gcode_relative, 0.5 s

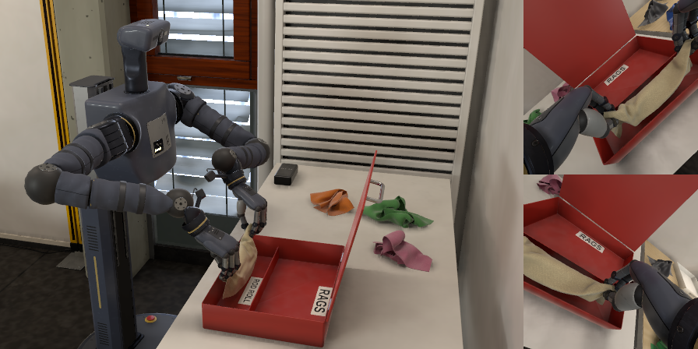R 497 -372 928, 2 7 -100, 100 8 2, 0, tips 19 44 122, 28 55 127, 4 50 124, -13 48 122, -27 49 109. L 478 -148 927, 0 -14 -99, -99 16 -2, 0, tips 17 -42 123, 22 -57 126, 4 -53 125, -12 -49 122, -27 -50 109. Base. Camera 1031 -1624 1747, -31 87 -38, 94 33 0

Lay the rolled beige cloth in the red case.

T1 G91 G1 X0.2 Y0.0 Z-29.1
T2 G91 G1 X-0.4 Y0.6 Z-28.4
